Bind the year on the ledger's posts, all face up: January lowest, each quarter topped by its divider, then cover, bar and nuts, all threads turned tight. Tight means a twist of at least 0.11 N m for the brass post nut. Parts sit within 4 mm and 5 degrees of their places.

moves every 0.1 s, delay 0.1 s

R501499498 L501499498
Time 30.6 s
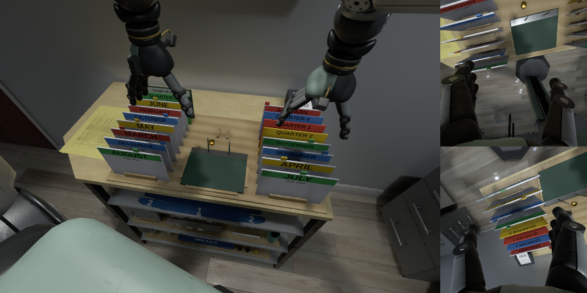C549 R559588342500600499410501544126t500425645i523574647m500574647r477574647e584501272 L466579353500600500590500456126t500576645i523426647m500426647r477426647e408492306 E526549

R500497498 L501497498
R500493498e499495502 L500492499e502493502
R500487498e499488502 L500486499e502486502
R501481498e499482502 L500480498e502481502
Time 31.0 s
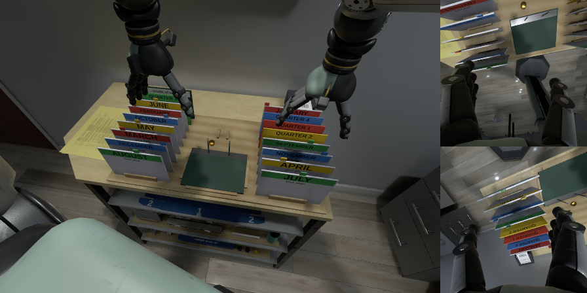C549 R558588342500600499410501544126t500425645i523574647m500574647r477574647e584502272 L466578353500600500590500456126t500576645i523426647m500426647r477426647e408493306 E526549

R501476498e498480501 L501476498e502479501
R501473498e497478501 L501473498e503477500
R500474498e497479501 L500474498e503477500
R500478499e498480502 L500477498e503479501
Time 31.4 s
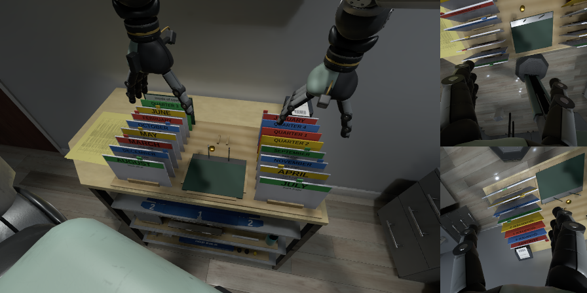C549 R559586342500600499410501544126t500425645i523574647m500574647r477574647e584501271 L466577353500600500590500456126t500576645i523426647m500426647r477426647e408493305 E526549

R501480499e498481502 L501480498e503480502
R501481499e499482502 L501481499e502480503
R501479498e499481502 L500479498e502480502
R501478498e499480501 L500478498e502479501
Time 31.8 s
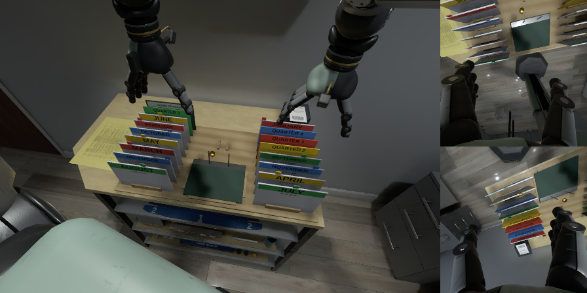C549 R559586342500600499410501544126t500425645i523574647m500574647r477574647e584501271 L466577353500600500590500456126t500576645i523426647m500426647r477426647e409492305 E526549

R500479498e499481502 L501478498e502479502
R500479498e499481502 L501479498e502479503
R501478498e499480502 L500479498e502479502
R501478498e499480501 L500478498e502479502
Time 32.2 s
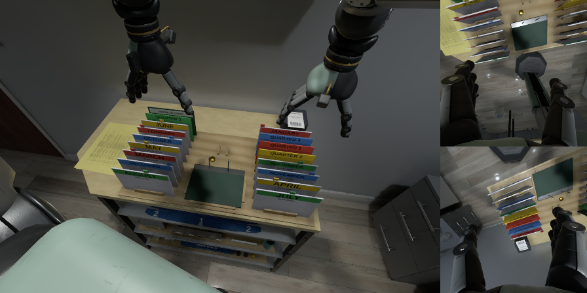C549 R558586342500600499410501544126t500425645i523574647m500574647r477574647e584501272 L466577353500600500590500456126t500576645i523426647m500426647r477426647e408492305 E526549

R501480498e499481502 L501479498e502480502
R500484498e500483503 L501483498e502481504
R500489498e500488503 L501489498e502486504
hold
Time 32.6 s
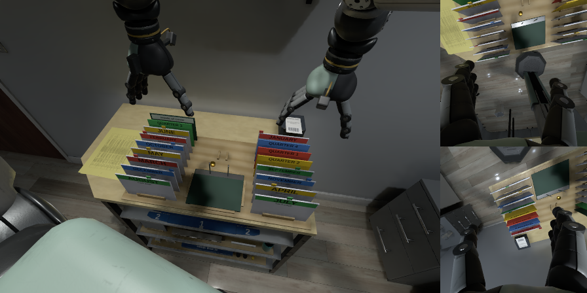C549 R558588342500600499410501544126t500425645i523574647m500574647r477574647e584502272 L466578353500600500590500456126t500576645i523426647m500426647r477426647e408493306 E526549

hold
L500498499
hold
hold
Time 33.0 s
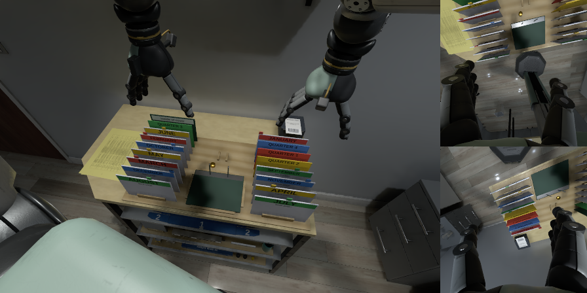C549 R558588342500600499410501544126t500425645i523574647m500574647r477574647e584501272 L466579353500600500590500456126t500576645i523426647m500426647r477426647e408492306 E526549

B501501501
B507506510
B518516524
B529526539
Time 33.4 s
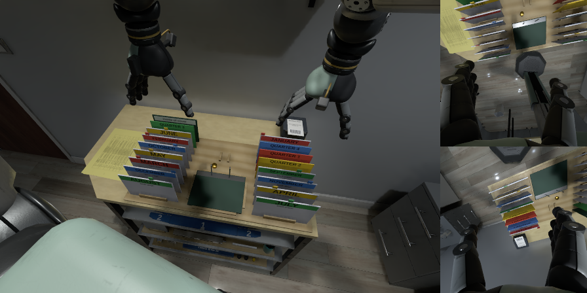C549 R558588343500600500410500544126t500425645i523574647m500574647r477574647e584501272 L466578354500600501590500456126t500576645i523426647m500426647r477426647e408492308 E526549

B537533549
B540537554
B540538554
B536534549
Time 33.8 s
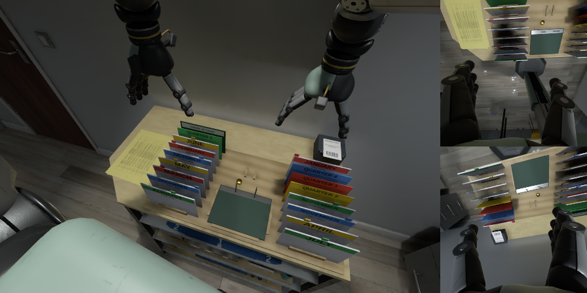C549 R558589343500600499410501544126t500425645i523574647m500574647r477574647e585501267 L466579354500600500590500456126t500576645i523426647m500426647r477426647e411492304 E526549

B529527540
B518517527
B507507512
R505499494
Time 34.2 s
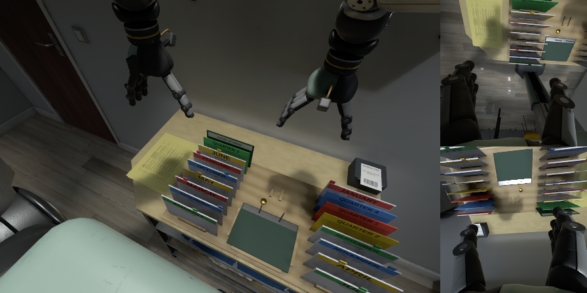C550 R559588341501600499410501544126t500425645i523574647m500574647r477574647e587500268 L467579352501600500590499456126t500576645i523426647m500426647r477426647e410491302 E526549

hold
hold
hold
hold
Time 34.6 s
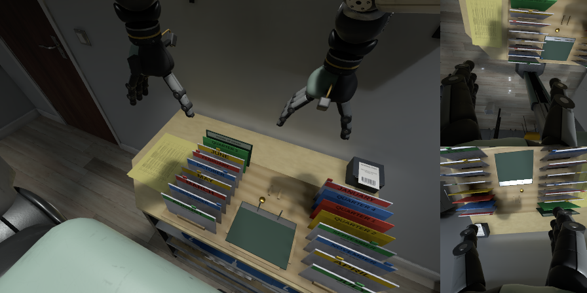C549 R558588343500600500410500544126t500425645i523574647m500574647r477574647e584501273 L466578353500600500590500456126t500576645i523426647m500426647r477426647e407492307 E526549

hold
hold
hold
hold
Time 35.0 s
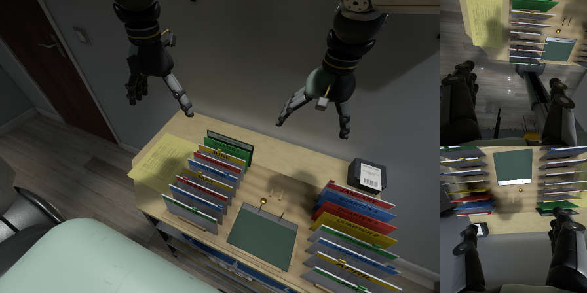C549 R559588342501600499410501544126t500425645i523574647m500574647r477574647e585501271 L466579353500600500590500456126t500576645i523426647m500426647r477426647e409492305 E526549

E498501
L500500500 E481504
E453511
E425518
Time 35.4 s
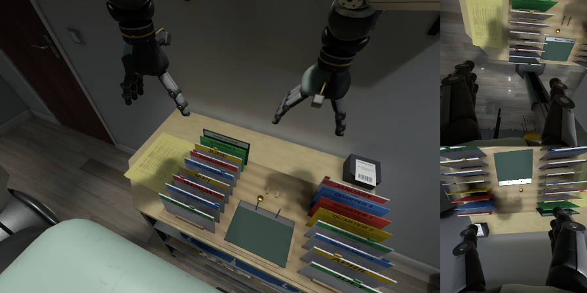C550 R554588345500600499409501540126t500425645i523574647m500574647r477574647e582501276 L461578352500600500592500460126t500576645i523426647m500426647r477426647e405492302 E523550

E412521
E421519
L502498497 E448512
hold
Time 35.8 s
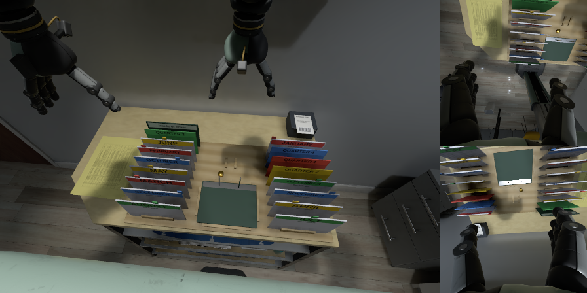C555 R512586357501600499400501507126t500425645i523574647m500574647r477574647e563499301 L422577332500600500600500493126t500576645i523426647m500426647r477426647e387490266 E503554

hold
R500500499
hold
hold
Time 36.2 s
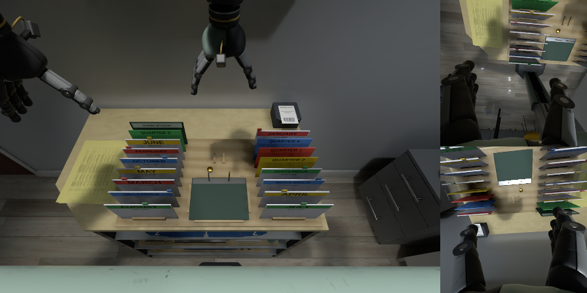C555 R504586358501600499400501501126t500425645i523574647m500574647r477574647e558499305 L417577328500600500600500499126t500576645i523426647m500426647r477426647e385490260 E500555

hold
R507504501499503501500t500501500i500499500m500499500r500499500 L492510493500494499500t500498500i500502500m500502500r500502500
R512508504499507502500t500505500i500495500m500495500r500495500 L481521488499487497500t500495500i500505500m500505500r500505500
R513511506499509502500t500508500i500492500m500492500r500492500 L473530485499481496500t500492500i500508500m500508500r500508500e476523489
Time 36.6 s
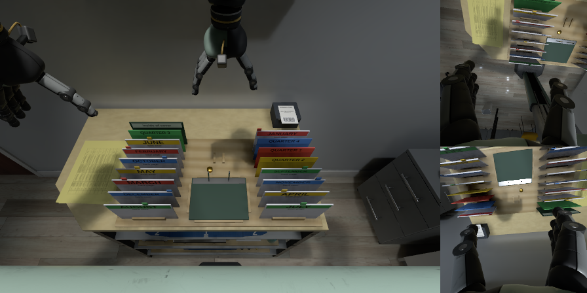C555 R506587359500600498400500505126t500425645i523573647m500573647r477573647e558499306 L413580326502600500600499506126t500574645i523427647m500427647r477427647e383491259 E500555

R511511506498508502500t500510500i500490500m500490500r500490500 L470535484499477496500t500490500i500510500m500510500r500510500e477523485
R514512506498509502500t500510500i500490500m500490500r500490500 L470538483499475495500t500490500i500510500m500510500r500510500e473531483
R518514507498511502500t500508500i500490500m500490500r500490500 L472539483499473494500t500492500i500510500m500510500r500510500
R519515508498512503500t500507499i500490499m500490499r500490499 L477539485498470494500t500493500i500510500m500510500r500510500e475537483
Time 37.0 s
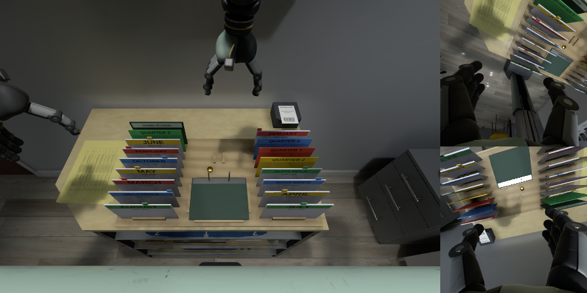C555 R512593362496600496402497519105t500437646i523560647m500560647r477560647e564504308 L401596320510600500591491540106t500563645i523440647m500440647r477440647e371503252 E500555

R519515508499512503500t500506499i500489499m500489499r500489499 L482536487497468493500t500494500i500511500m500511500r500511500e483529485
R520515508499512503500t500506500i500489500m500489500r500489500 L486530490495466493500t500493500i500511500m500511500r500511500
R519515506498511502500t500507499i500489500m500489500r500489500 L490521494494466493500t500493500i500511500m500511500r500511500
R518516507498511502500t500508499i500489500m500489500r500489500 L492512497493467493500t500492499i500511500m500511500r500511500
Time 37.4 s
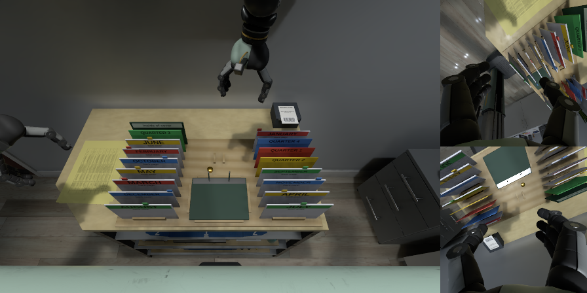C555 R519600366491599495407494536086t500444645i523547646m500547646r477547646e572510311 L393611315521598501559486579086t500556646i523453647m500453647r477453647e362519245 E500555

R518515507498512503500t500509500i500489500m500489500r500489500 L493506499493467492500t500491499i500511500m500511500r500511500
R519515506499512503500t500510500i500489500m500489500r500489500 L494502499492466492500t500490500i500512500m500512500r500512500
R519515506499511502500t500510500i500488500m500488500r500488500 L497499499492467491500t500490500i500512500m500512500r500512500
R519515505499511502500t500510500i500488500m500488500r500488500 L499499498492467491500t500490500i500512500m500512500r500512500
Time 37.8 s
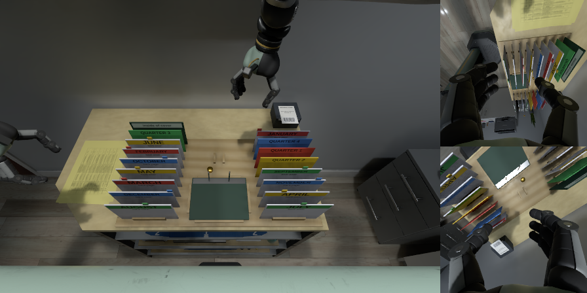C555 R527607369487599494415492552063t500454645i523534646m500534646r477534646e579516313 L390614316532595503511493599063t500546645i523466647m500466647r477466647e359528240 E500555

R519515505499512503500t500510500i500488500m500488500r500488500 L500500497492467490500t500490500i500512500m500512500r500512500
R519515505499512503500t500511500i500488500m500488500r500488500 L501502495491467490500t500490500i500512500m500512500r500512500
R519516505498512502500t500512500i500495500m500495500r500495500 L503503494491468489500t500489500i500506500m500506500r500506500
R519516505499512502500t500512500i500495500m500495500r500495500 L506506495491468488500t500488500i500505500m500505500r500505500
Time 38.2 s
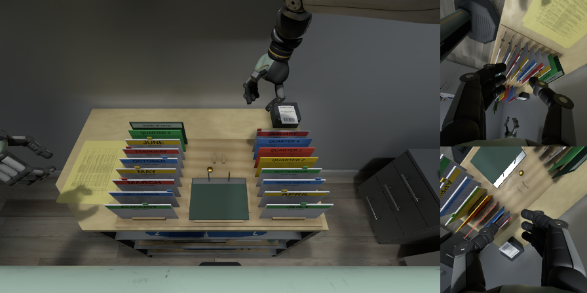C555 R535614372482598494426490567037t500465645i523520647m500520647r477520647e586523313 L390615315543590510462508592038t500535645i523480647m500480647r477480647e358529235 E500555

R519515505499512502500t500512500e511510499 L507507497490468488500t500488500
R520515505499512502500t500512500e511511499 L510509499489468488500t500487500
R519515504499512502500t500508498i500495499m500495499r500495499e512513499 L512511503489468488500t500492497i500505498m500505498r500505498
R519515503499512502500t500501500i500499500m500499500r500499500 L514514509488469489500t500498500i500501500m500501500r500501500
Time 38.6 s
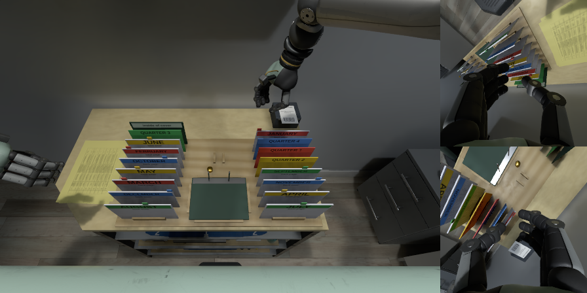C555 R542621375478598496440490579020t500478645i523517647m500517647r477517647e592528313 L394619315551583520427530561021t500522645i523484647m500484647r477484647e358529228 E500555

R520515504499512502500t500502500 L516516514487469489500t500498500
R520515504500512502500t500505498i500498499m500498499r500498499 L518517519486469490500t500494498i500502499m500502499r500502499
R520515503500512502500t500515494i500493497m500493497r500493497 L520518522485469491500t500485494i500507497m500507497r500507497
R520515502499512502500t500501500i500501500m500501500r500501500 L522519523484469491500t500499500i500499500m500499500r500499500
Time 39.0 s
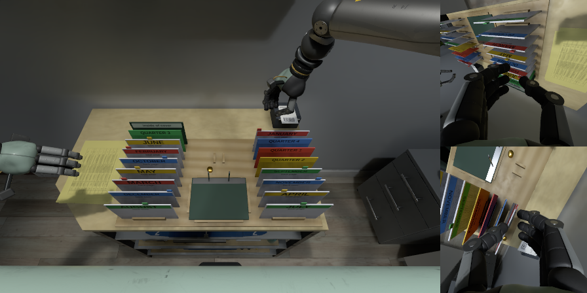C555 R550628377475597499456489589014t500483644i523514646m500514646r477514646e598534312 L400626323553580528415551515014t500517644i523486646m500486646r477486646e357536230 E500555

R520516502499512502500t500502500i500500501m500500501r500500501 L523519524484469491500t500503502
R519515502500512502500t500494503i500505502m500505502r500505502 L524517526483470492500
R519515501500512502500i500503501m500503501r500503501 L525516526482470493500
R520515501500512502500 L525515526482470494500
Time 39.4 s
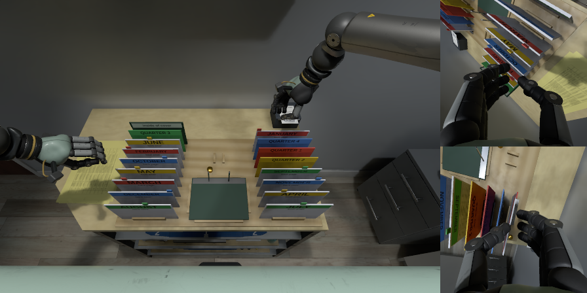C555 R558635378472596503473490596012t500485644i523515646m500515646r477515646e604540310 L410635334550581531428558463014t500517644i523485646m500485646r477485646e355548241 E500555

R520515501500512502500 L525515527481470494500
R516513501500511501500 L525513528481470495500
R513510500500509501500 L525513529480470497500
R512509499500508501500 L525511529480471498500e525530555
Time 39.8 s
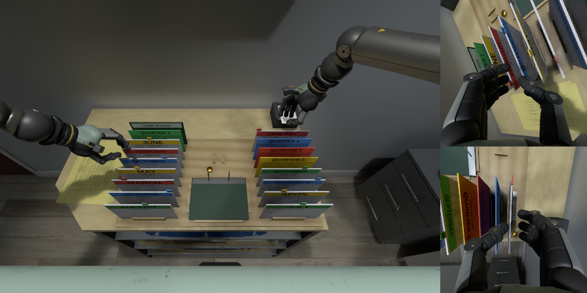C555 R565642379471596507491490599016t500482645i523516647m500516647r477516647e609545307 L421642346543586527459545421015t500517645i523484646m500484646r477484646e359565257 E500555

R511509499500507501500 L525509527480473500500e529522555
R508507499500505501500 L521506522482477502500e530513552
R505505499500504500500 L516504514485482503500e526502543
R503504498500504500500 L509502508489488503500e519496531
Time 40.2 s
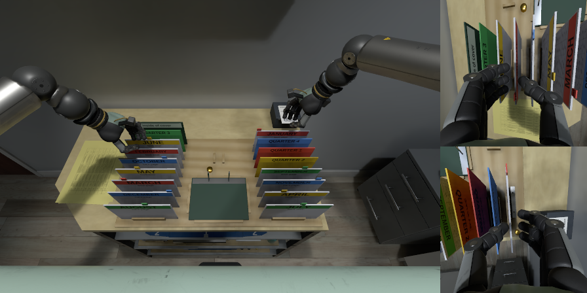C555 R569645379471595510500490599016t500482645i523516647m500516647r477516647e612548304 L430646357534593516493519402015t500517645i523484646m500484646r477484646e370575278 E500555

R502503498500503501500 L504502503493493503500e514495522
R501501498 L501501499496497502500
R500499498500501500500
hold
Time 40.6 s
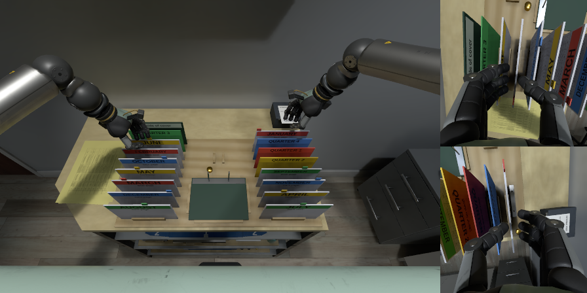C555 R570647379471595511504490599016t500482645i523516647m500516647r477516647e613549304 L432647359529595510502510400015t500517645i523484646m500484646r477484646e376573288 E500555

L500499499
hold
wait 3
L500499498
R499498498 L500498497
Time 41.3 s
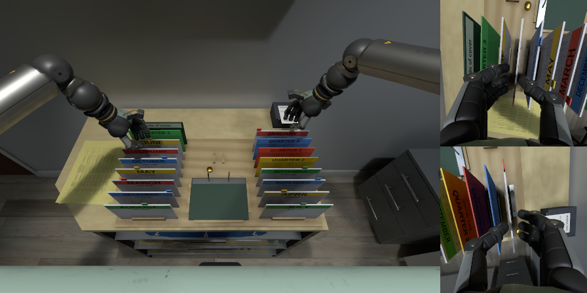C555 R570647379471595511504490599016t500482645i523516647m500516647r477516647e613549304 L432647359529595510502510400015t500517645i523484646m500484646r477484646e376573288 E500555

hold
R500499498
hold
hold
R500506497 L499507499500499500500e501500501
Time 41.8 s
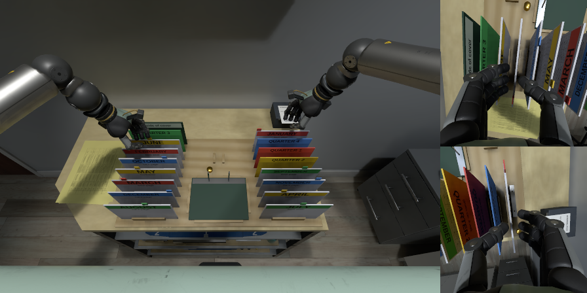C555 R570647378471595511504490599016t500482645i523516647m500516647r477516647e613549304 L432647359529595510502510400015t500517645i523484646m500484646r477484646e376573287 E500555

R500514495e497505503 L498515499e500498500
R500520496 L498520499
R500520498 L499521499501500500500
R500513499 L501514499
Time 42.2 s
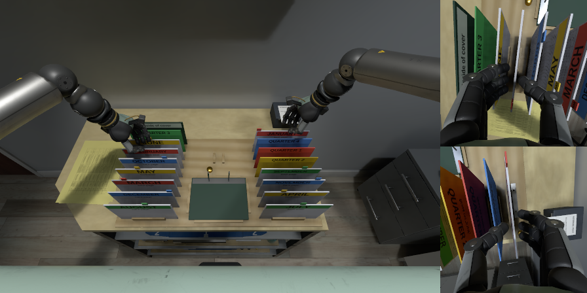C555 R570655377471595510504491599016t500482645i523516647m500516647r477516647e612552305 L431655359529595510502510401015t500517645i523484646m500484646r477484646e376574287 E500555

R501503499501500500500
hold
hold
L500499498
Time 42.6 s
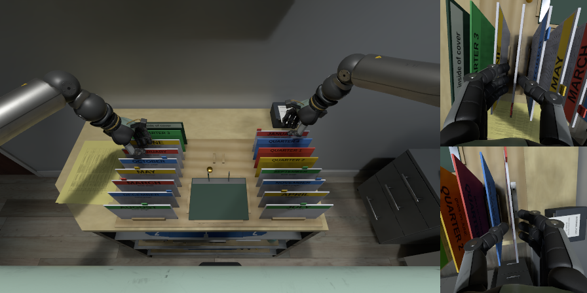C555 R570656377471595511504490599016t500482645i523516647m500516647r477516647e612553304 L431656358529595511502510401015t500517645i523484646m500484646r477484646e376575287 E500555

hold
R499507499t500503500i500497500m500497500r500497500
R499521499t500504500i500495500m500495500r500495500
R500523499t500504500i500495500m500495500r500495500
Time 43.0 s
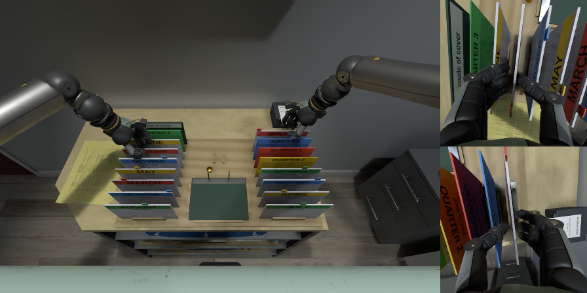C555 R570658378471595511504490599014t500483645i523515647m500515647r477515647e612554305 L431656359529595511503510401015t500517645i523484646m500484646r477484646e376575287 E500555

R500511499500500500500t500504500i500495500m500495500r500495500
Rt500504500i500495500m500495500r500495500
Rt500504500i500495500m500495500r500495500
Rt500504500i500495500m500495500r500495500
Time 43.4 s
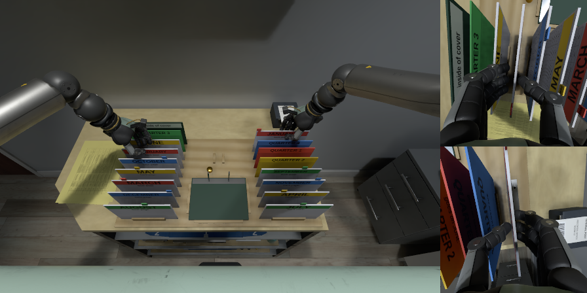C555 R570663377471595511504490599003t500488645i523509647m500509647r477509647e610557305 L431656358529595511502510401015t500517645i523484646m500484646r477484646e376575287 E500555

R501499499t500500501i500498500m500498500r500498500
Rt500511495i500494497m500494497r500494497
Rt500523487i500488494m500488494r500488494
R500497499t500531479i500484491m500484491r500483491
R500492499
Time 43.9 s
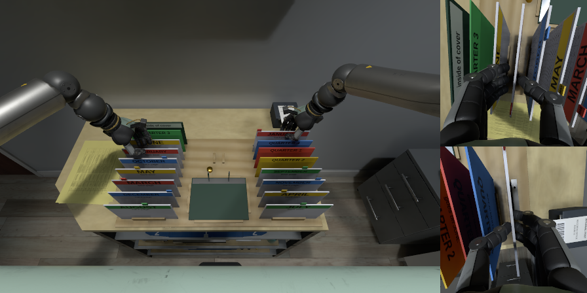C555 R570663378471595511504490599000t500490644i523506646m500506646r477506646e610557305 L431656358529595511503510401015t500517645i523484646m500484646r477484646e376575287 E500555

R500485498i500483492m500483492
R500479498t500529481
R496478498500499503500r500483492
R489479499501498509500e504492497
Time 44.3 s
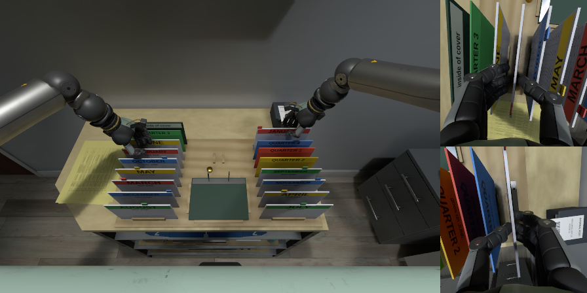C555 R570658378471595511504490599000t500491644i523506646m500506646r477506646e612555305 L431656358529595511502510401015t500517645i523484646m500484646r477484646e376575287 E500555

R481483498502496514500e506498496
R477486497503496516500e508507494
R474489496504496517500
R472490494506495517500
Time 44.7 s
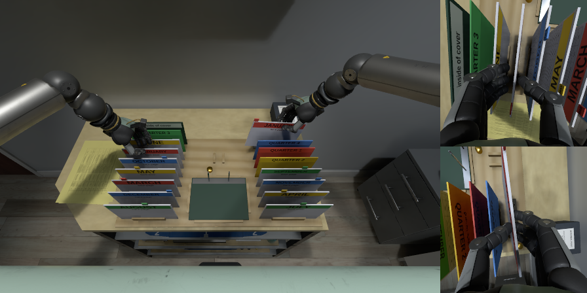C555 R562651377454588512501488599000t500491644i523506646m500506646r477506646e616554302 L431656358529595511503510401015t500517645i523484646m500484646r477484646e376575287 E500555

R472491492507496516500
R471491490508496516500
R471491488510496516500
R472491487511496515500
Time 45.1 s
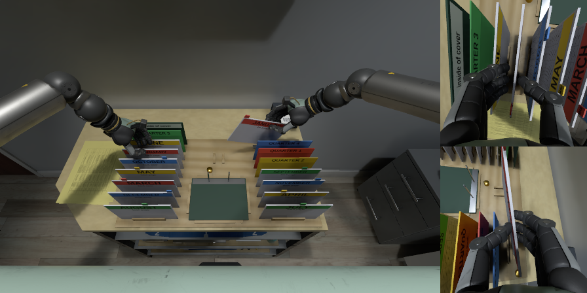C555 R549647375433573516499478597000t500491644i523506646m500506646r477506646e621561296 L431657358529595511503510401015t500517645i523484646m500484646r477484646e376575287 E500555

R473492484512497514500
R473492482512498513500
R474491480514498511500e509515485
R476492478515499510500e508513486
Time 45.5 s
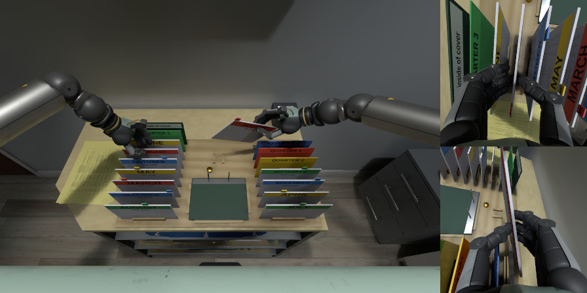C555 R536643369419554524501461592000t500491644i523506647m500506646r477506646e626568289 L431657358529595511503510401015t500517645i523484646m500484646r477484646e376575287 E500555

R477494475515500509500e508514484
R477494473516501508500e506516485
R479496471517502507500e504516486
R480498468518503506500e503517486
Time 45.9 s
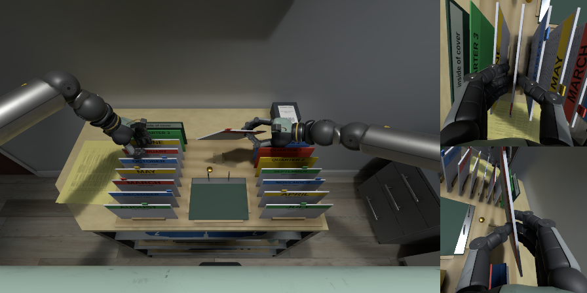C555 R525639359413537534507441580000t500491644i523506647m500506646r477506646e630573282 L431656359529595511502510401015t500517645i523484646m500484646r477484646e376575287 E500555

R481499466518503505500
R482501464517504504500
R484502463517505503500
R485503462517506502500t500528482i500482490m500482491r500483491
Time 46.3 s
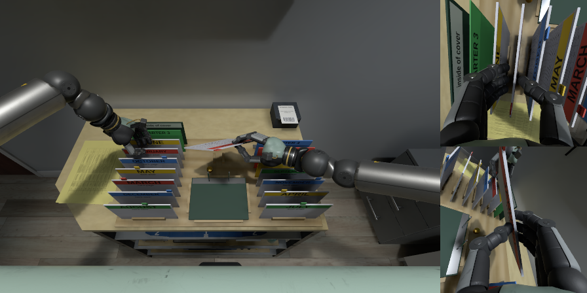C555 R516639344414518547516421559000t500491643i523506647m500506646r477506646e631583274 L431656359529595511503510401015t500517645i523484646m500484646r477484646e376575287 E500555

R487505463517507501500
R491507466516509500500e489528490
R493509468515510499500e486530491
R494510471515511498500
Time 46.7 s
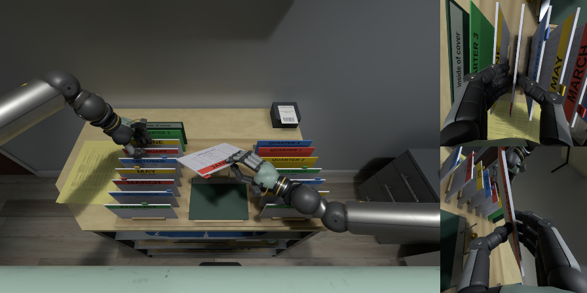C555 R511641330419506558521410539000t500491643i523506646m500506646r477506646e628592270 L431656359529595511503510401015t500517645i523484646m500484646r477484646e376575287 E500555

R495513474514512497500
R496515476513512497500
R497517479512513497500
R497520481511514496500
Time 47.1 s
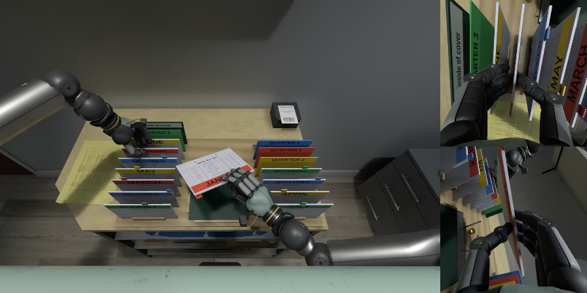C555 R509647318432495573521403513000t500491643i523506646m500506646r477506646e617611261 L431656359529595511503510401015t500517645i523484646m500484646r477484646e376575287 E500555

R496522483510515495500
R495524485509515495500e463535467
R495526488508516496500e460534457
R495528489506517496500e455531454
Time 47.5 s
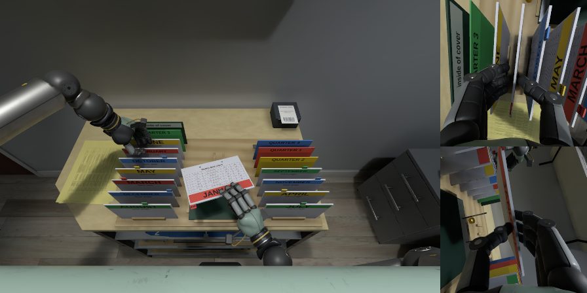C555 R507656313447489584516401496000t500491643i523506646m500506646r477506646e606623252 L431656359529595511503510401015t500517645i523484646m500484646r477484646e376575288 E500555

R495524491504515496500e456524459
R497518494503513498500e462516466
R499512496503510499500e469511474
R500506497502507499500e479506483
